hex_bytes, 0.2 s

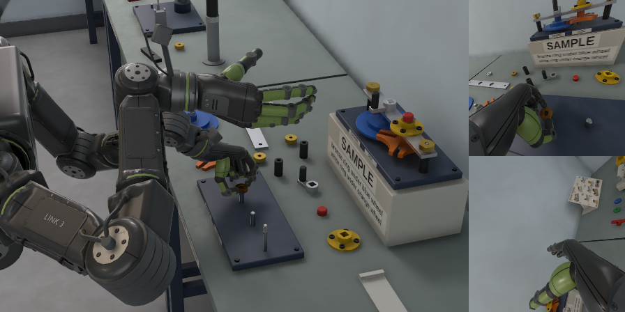R 66 545 1071, 75 -4 66, 65 21 -73, 96, tips 15 -12 123, 21 106 124, 4 106 125, -13 107 122, -28 104 102. L 7 979 1372, 31 92 -26, -70 3 -71, 13, tips 17 -27 107, 18 -65 108, 6 -44 66, -10 -42 59, -21 -41 53. Base. Camera 1027, -1 54 84, 100 1 0

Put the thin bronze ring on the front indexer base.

8008008008008008000008008008008008008008008008008008008008008008007EB8018378157F680CE6E800800800800800800800800800800800800800800800800800800
